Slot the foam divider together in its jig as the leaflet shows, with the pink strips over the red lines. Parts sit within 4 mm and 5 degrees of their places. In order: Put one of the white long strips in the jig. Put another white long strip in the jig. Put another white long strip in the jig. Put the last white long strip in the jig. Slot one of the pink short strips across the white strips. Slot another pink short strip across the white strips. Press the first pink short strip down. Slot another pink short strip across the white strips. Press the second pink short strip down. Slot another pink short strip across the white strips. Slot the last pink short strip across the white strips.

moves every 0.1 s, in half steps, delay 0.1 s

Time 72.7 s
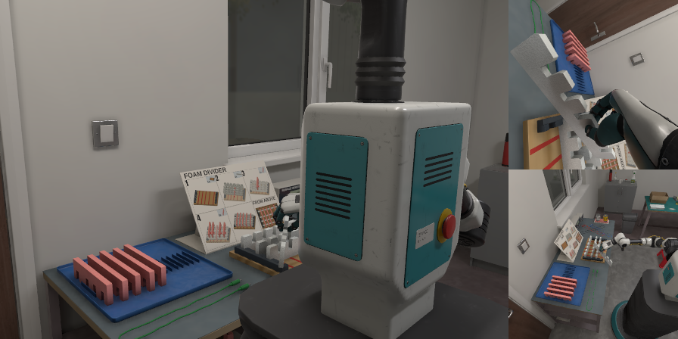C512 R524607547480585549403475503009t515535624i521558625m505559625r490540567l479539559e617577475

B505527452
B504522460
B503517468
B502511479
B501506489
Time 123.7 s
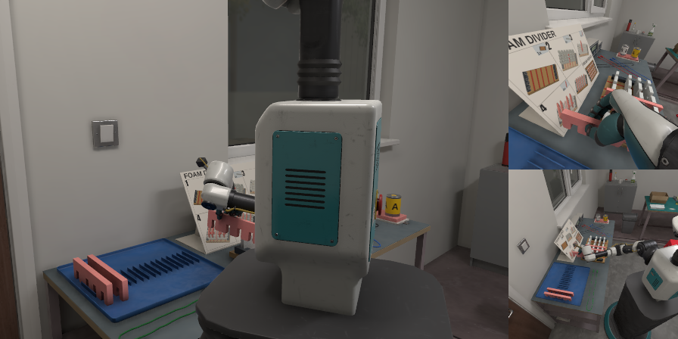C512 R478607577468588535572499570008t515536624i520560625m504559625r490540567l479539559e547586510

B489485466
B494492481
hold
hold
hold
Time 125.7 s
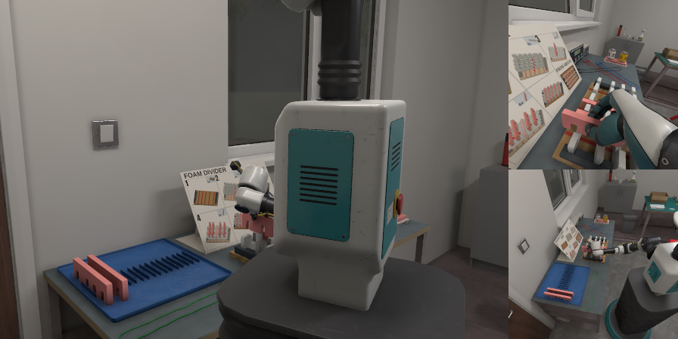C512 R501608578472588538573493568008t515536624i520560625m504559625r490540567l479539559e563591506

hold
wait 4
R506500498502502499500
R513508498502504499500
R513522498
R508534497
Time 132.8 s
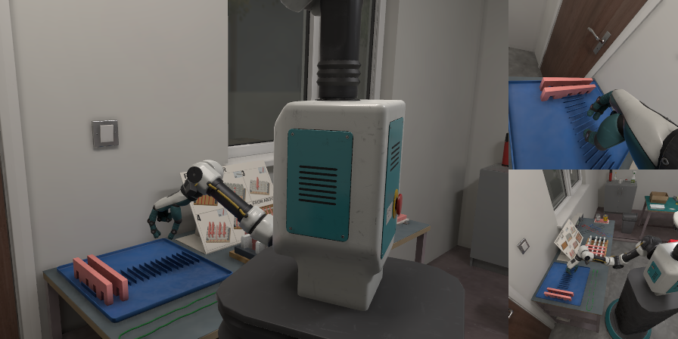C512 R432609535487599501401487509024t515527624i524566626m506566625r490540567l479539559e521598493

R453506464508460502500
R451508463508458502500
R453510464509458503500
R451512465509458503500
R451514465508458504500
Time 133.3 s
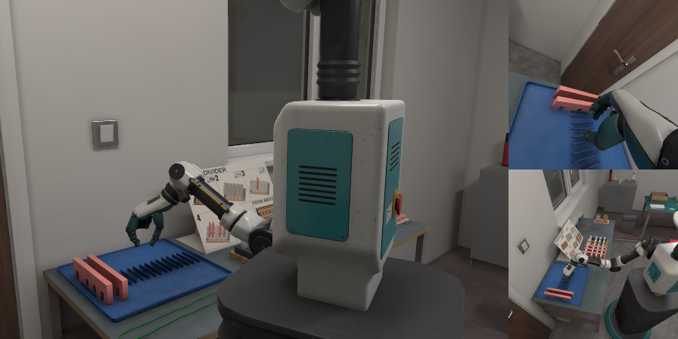C512 R420612527485599503405486474024t515527624i524566626m506566625r490540567l479539559e509594490

R450516464508458504500
R453518464508460504500
R455522465508462504500
R459526470506466506500
R469530478503474505500
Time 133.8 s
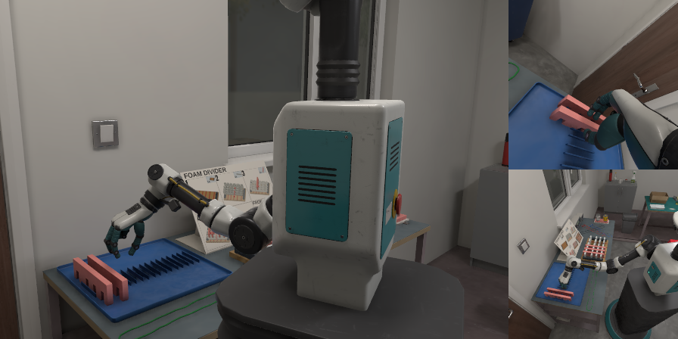C512 R408617520480598504420486442024t515527624i524566626m506566625r490540567l479539559e497587488

R480528484502482503500
R492518491
hold
hold
hold
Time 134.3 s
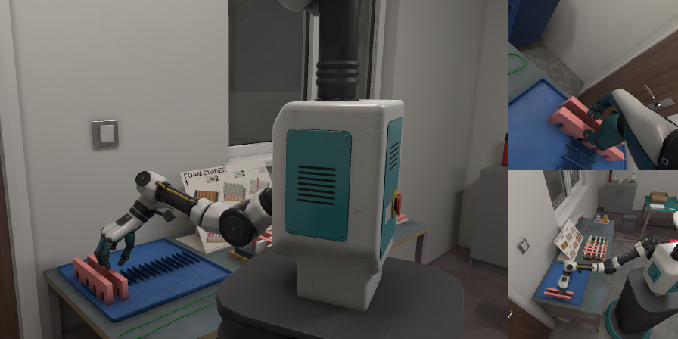C512 R403623516478597502429485432024t515527624i524566626m506566625r490540567l479539559e492583487

hold
hold
R503496498
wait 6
R500506500501498502500
R499518503
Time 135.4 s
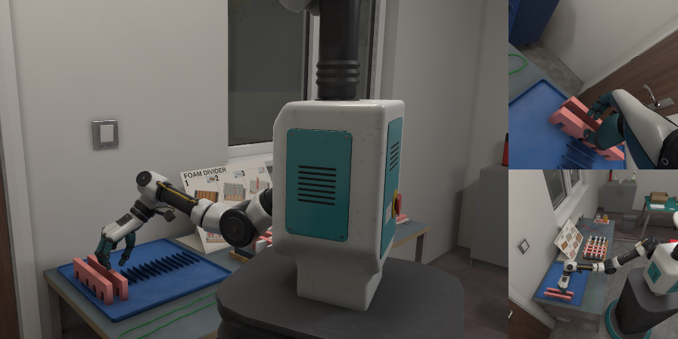C512 R403623516478597502429485432024t515527624i524566626m506566625r490540567l479539559e492583487

R501526502
R500528500
R502526499
R504522499
R504510499
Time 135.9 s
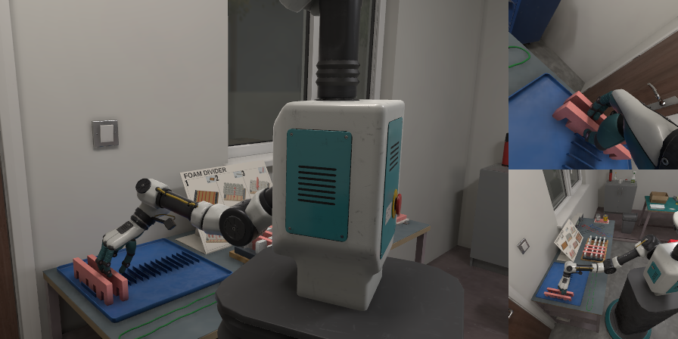C512 R403629517477597502429485431024t515527624i524566626m506566625r490540567l479539559e492583488

hold
hold
Rt501507500i497493500m498493500
hold
Rm498494500
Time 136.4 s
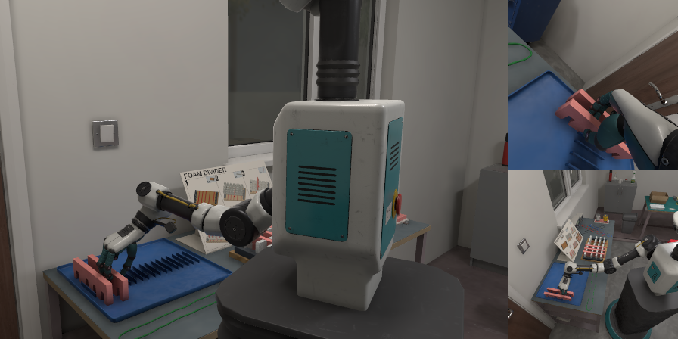C512 R403631517477597503429485431018t515530624i522563626m505563625r490540567l479539559e493583488

hold
Rt500504500i500498499m499498500
Rt500506500i501497499m499497500
Rt500508500i501496499
Rt500509499i501496499
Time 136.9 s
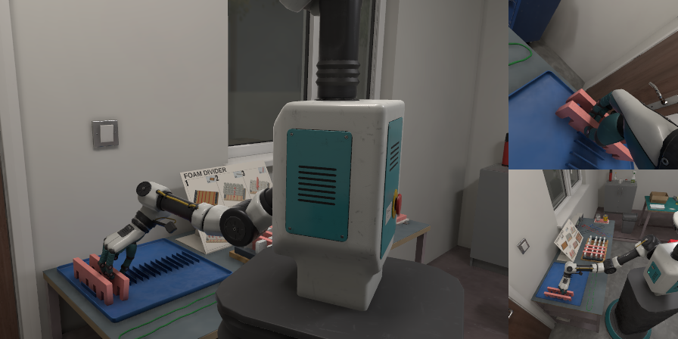C512 R403631517477597503429485431012t515533625i521560625m503560626r490540567l479539559e493583488

Rt501509498i500495499m501497499
Rt501508496i499495498m502496498
hold
hold
hold
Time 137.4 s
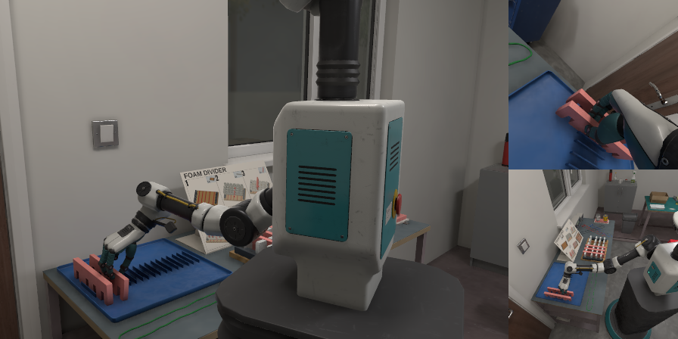C512 R403631517477597503429485431009t515535624i521559625m505559625r490540567l479539559e493583488

R504476499500502500500
R509454503500506500500
R529444519500518500500
R550450532500532500500
R562458540502540499500
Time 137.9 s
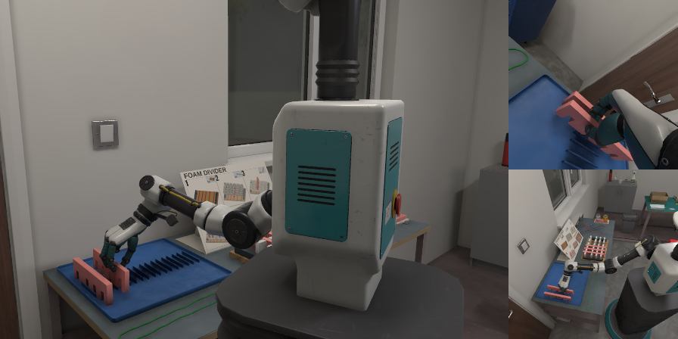C512 R405625519477597504426485435009t516535624i521559625m505559625r490540567l479539559e495586488

R566464543502544499500
R565468544499544498500
R565472544499544498500
R565474544501544497500
R564478542502544499500
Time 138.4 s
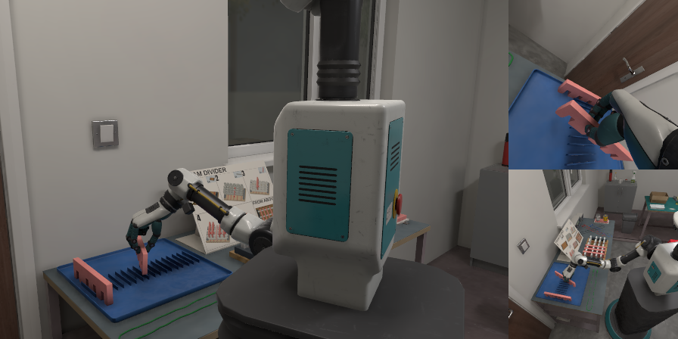C512 R421616530481597511408486465009t516535624i521559625m505559625r490540567l479539559e511595490

R565478544502544499500
R565480544501544497500
R565480544501544497500
R564480542501544497500
R564482542502544499500
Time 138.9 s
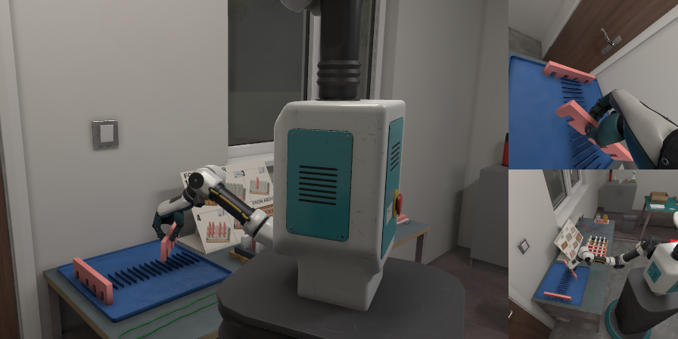C512 R436612542488598518401487500008t516535624i521559625m505559625r490540567l479539559e525599493

R564482542502544499500
R564484542502544499500
R561484541499544498500
R561486541499544498500
R561484541501544497500
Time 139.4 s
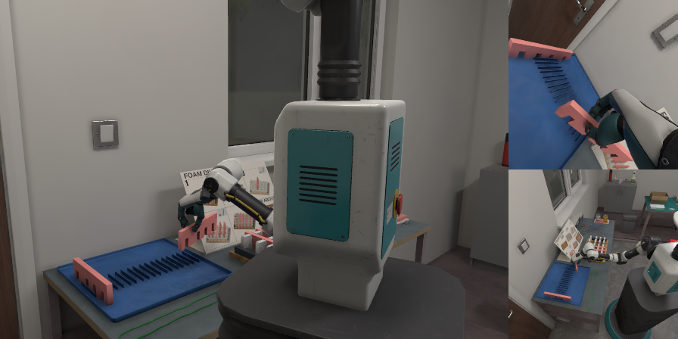C512 R452609553495598521408488536008t516535624i521559625m505559625r490540567l479539559e537599497

R562486540501544497500
R561486541499544498500
R561488541500544500500
R561488541502544499500
R560488540501544497500
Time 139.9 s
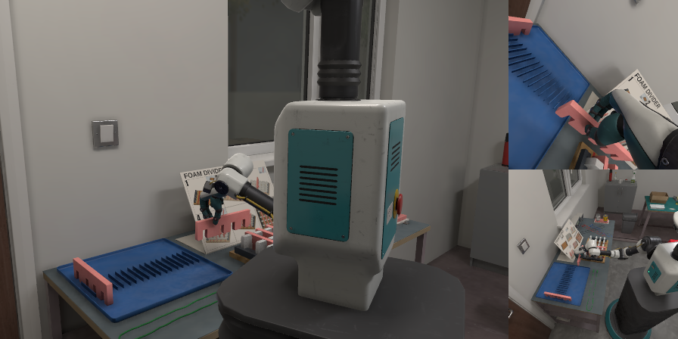C512 R467606563504598520427489568008t516535624i521559625m505559625r490540567l479539559e547596503

R561488539499544498500
R560490540499544498500
R561490541499544498500
R560492540499544498500
R560490540502544499500
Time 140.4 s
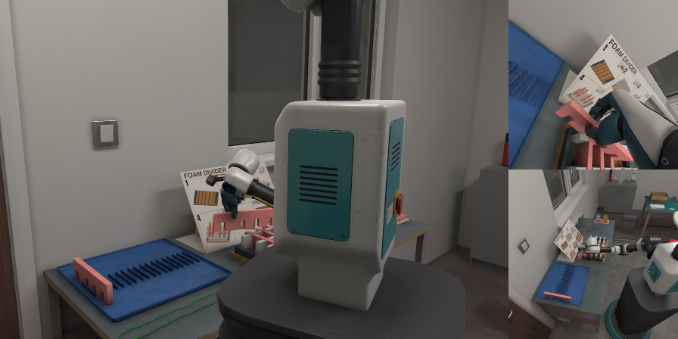C512 R482604573511598516456490589008t516535624i521559625m505559625r490540567l479539559e553591509

R561492539501544497500
R561492539499544498500
R559494538499544498500
R559494538500544500500
R559494538500544500500
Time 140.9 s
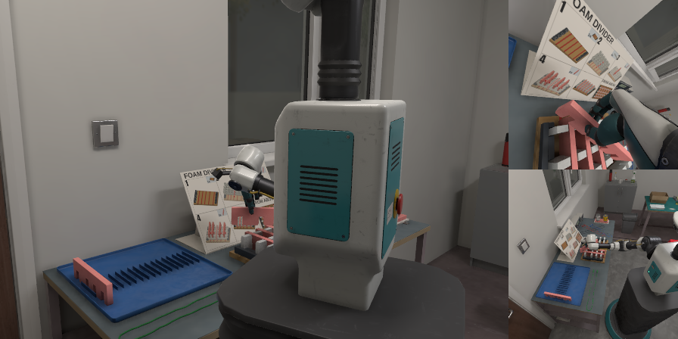C512 R497603583517598510491491599008t516535624i521559625m505559625r490540567l479539559e556585514

R559494538500544500500
R559496538500544500500
R559498538500544500500
R559500535500544500500
R559500535497544499500
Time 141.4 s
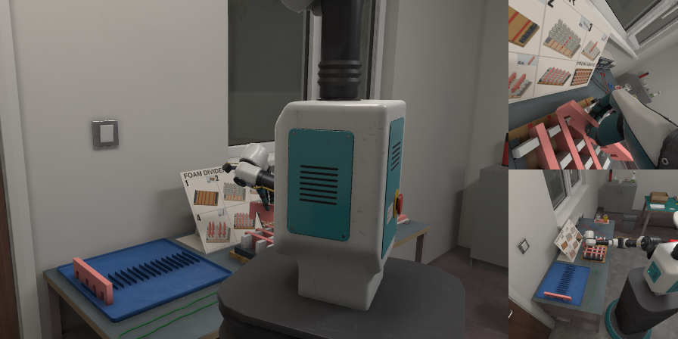C512 R513603594519598502531492595008t516535624i521559625m505559625r490540567l479539559e556579520

R560502537500544500500
R560504537500544500500
R556508535500542500500
R550510529500536500500
R539514522500528500500
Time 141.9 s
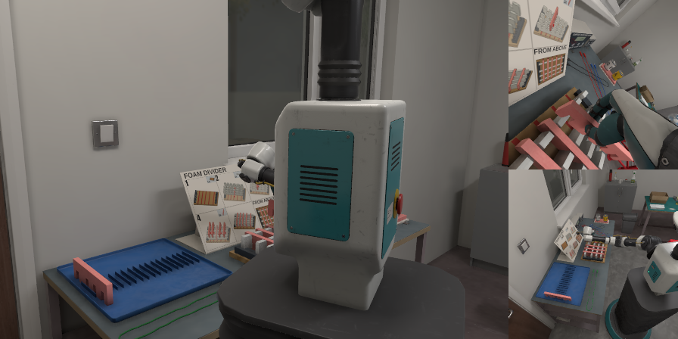C512 R527605603518598494563493577008t516535624i521559625m505559625r490540567l479539559e551575523

R529516515500520500500
R513512506500512500500
hold
R501496497
hold
